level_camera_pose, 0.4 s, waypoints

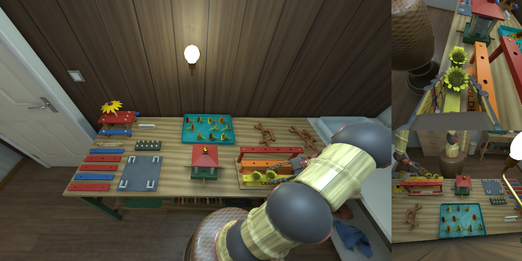R 437 799 374, -66 75 4, -13 -16 98, 56. Base. Camera 927, 0 74 67, 100 0 0
R609700344434575504487484598056 B500500500

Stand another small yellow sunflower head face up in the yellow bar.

R609702343433574504488483598052
